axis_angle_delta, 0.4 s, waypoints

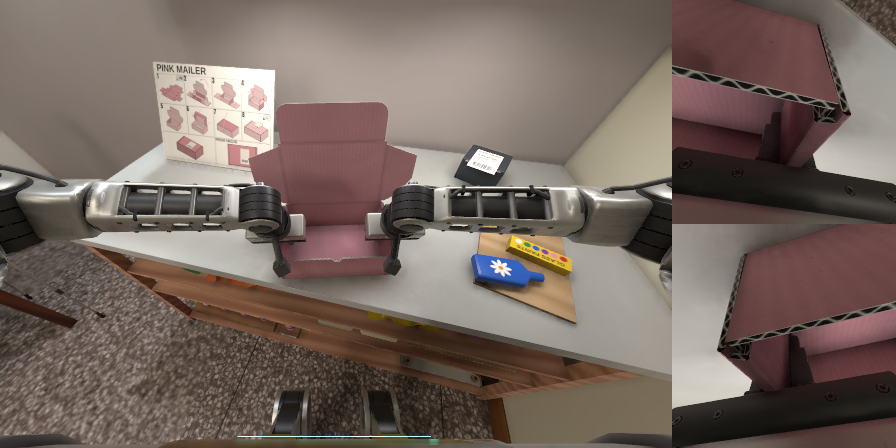R 454 -114 26, 43 2 -90, -3 100 1, 13. L 447 119 23, 41 1 -91, -4 100 0, 9. Base. Head 0 49. Camera 115 0 457, 66 0 -75, 0 -100 0

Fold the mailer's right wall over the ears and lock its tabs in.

right position: 0.2 -0.2 -1.4; rotation: -0.60 0.79 0.16 0.7; gripper: 0.8
left position: 0.0 0.1 -0.9; rotation: -0.05 -0.84 -0.54 1.1; gripper: 0.0
base: -0.1 0.0 0.0
